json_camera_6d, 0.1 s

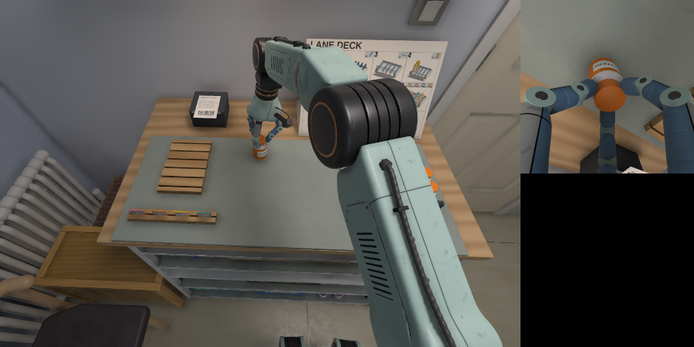R 2 -105 773, -9 66 74, -98 7 -18, 28, tips 0 -20 146, 21 12 146, -19 11 146. Base. Head 3 54. Camera 1512, 0 -59 -81
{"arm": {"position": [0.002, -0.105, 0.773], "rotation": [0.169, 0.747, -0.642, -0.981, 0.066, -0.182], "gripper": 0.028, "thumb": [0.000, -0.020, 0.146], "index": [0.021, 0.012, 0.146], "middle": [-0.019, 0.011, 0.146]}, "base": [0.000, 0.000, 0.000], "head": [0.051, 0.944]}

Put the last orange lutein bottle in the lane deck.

{"arm": {"position": [0.003, -0.115, 0.760], "rotation": [0.169, 0.748, -0.642, -0.981, 0.066, -0.182], "gripper": 0.013, "thumb": [0.000, -0.009, 0.141], "index": [0.007, 0.005, 0.139], "middle": [-0.006, 0.004, 0.139]}, "base": [0.000, 0.000, 0.000], "head": [0.050, 0.944]}
